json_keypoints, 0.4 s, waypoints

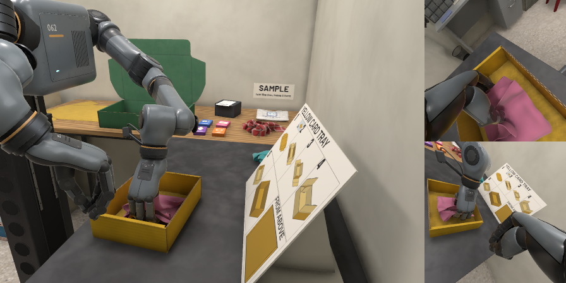R 421 -445 181, 0 1 -100, 84 54 0, 0, tips 17 42 123, 24 53 124, 6 50 125, -13 51 121. L 434 -235 36, 5 34 -94, 13 93 34, 37, tips 17 -20 124, 26 -73 125, 6 -73 125, -15 -73 121. Base. Camera 680 -813 444, -14 92 -35, 99 16 1
{"right": {"points": [421.5, -445.7, 300.7, 412.7, -450.3, 180.7, 429.6, -439.6, 180.7], "thumb": [16.7, 41.9, 122.6], "index": [24.0, 53.1, 124.4], "middle": [5.6, 50.4, 124.7], "ring": [-13.0, 51.5, 120.8]}, "left": {"points": [428.3, -275.9, 148.7, 437.4, -208.9, 45.6, 430.0, -261.8, 26.2], "thumb": [17.1, -19.9, 123.7], "index": [25.9, -73.1, 124.8], "middle": [5.6, -73.4, 124.8], "ring": [-15.0, -73.3, 120.5]}, "base": [0.0, 0.0, 0.000]}

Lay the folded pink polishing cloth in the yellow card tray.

{"right": {"points": [421.6, -445.3, 300.8, 412.9, -450.0, 180.8, 429.7, -439.3, 180.9], "thumb": [16.8, 43.0, 122.2], "index": [24.0, 50.9, 123.6], "middle": [5.6, 50.0, 124.5], "ring": [-12.6, 51.5, 120.8]}, "left": {"points": [429.5, -269.8, 155.3, 438.1, -212.9, 46.2, 430.5, -267.8, 32.0], "thumb": [17.1, -19.1, 123.6], "index": [26.0, -72.7, 124.8], "middle": [5.6, -73.7, 124.8], "ring": [-15.0, -73.9, 120.8]}}
